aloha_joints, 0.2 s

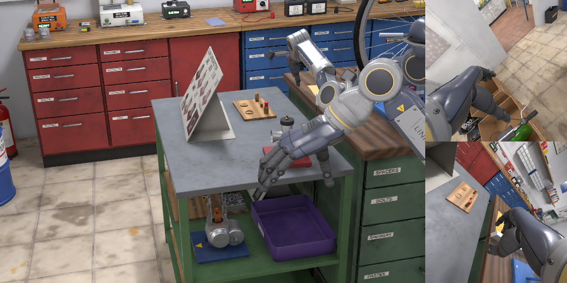R joints 56 62 31 51 -50 -63 13, 227 -847 238, -21 -17 -96, -8 -98 19, 35, tips 15 13 124, 15 81 125, 6 44 74, -10 40 66, -21 39 60. L joints 39 77 -43 93 58 -98 24, 555 199 410, 5 -8 -100, -98 19 -7, 96, tips 15 12 123, 21 -106 124, 4 -106 125, -13 -107 122, -28 -104 102. Torso joints 648. Base. Camera 831 1041 900, -13 -90 -42, -99 17 -4
[0.685, 1.347, -0.752, 1.629, 1.012, -1.710, 0.418, 1.00, 0.015, 0.012, 0.123, 0.021, -0.106, 0.124, 0.004, -0.106, 0.125, -0.013, -0.107, 0.122, -0.028, -0.104, 0.102, 0.982, 1.085, 0.547, 0.897, -0.878, -1.094, 0.222, 0.36, 0.015, 0.013, 0.124, 0.015, 0.081, 0.125, 0.006, 0.044, 0.074, -0.010, 0.040, 0.066, -0.021, 0.039, 0.060, 0.648, 0.000, 0.000, 0.000]

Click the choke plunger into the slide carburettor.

[0.685, 1.347, -0.752, 1.627, 1.012, -1.709, 0.417, 1.00, 0.015, 0.012, 0.123, 0.021, -0.106, 0.124, 0.004, -0.106, 0.125, -0.013, -0.107, 0.122, -0.028, -0.104, 0.102, 1.033, 1.121, 0.550, 0.826, -0.847, -1.046, 0.176, 0.36, 0.015, 0.013, 0.124, 0.015, 0.081, 0.125, 0.006, 0.044, 0.074, -0.010, 0.040, 0.066, -0.021, 0.039, 0.060, 0.648, 0.000, 0.000, 0.000]
